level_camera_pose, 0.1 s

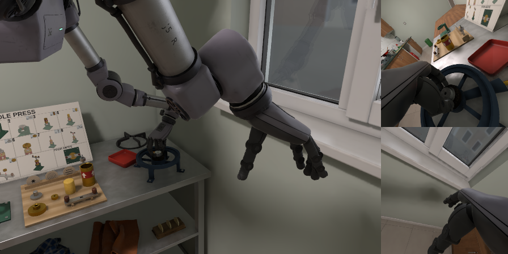R 146 262 446, 0 100 0, 98 0 21, 96, tips 15 -12 123, 26 105 124, 5 106 125, -16 106 122, -40 102 103. L -156 586 1169, 0 100 0, 70 0 72, 36, tips 15 -21 124, 23 -72 125, 5 -73 126, -11 -40 66, -27 -37 59. Base. Camera 674, 0 37 93, 100 1 0
R536566362500600500598500521096t500500500i500500500m500500500r500500500l500500500 L461646542500600500570500572036t500500500i500500500m500500500r500500500l500500500 B500500500

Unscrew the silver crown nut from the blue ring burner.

R536566361 L461646542500600500570500572032t500497500i500503500m500504499
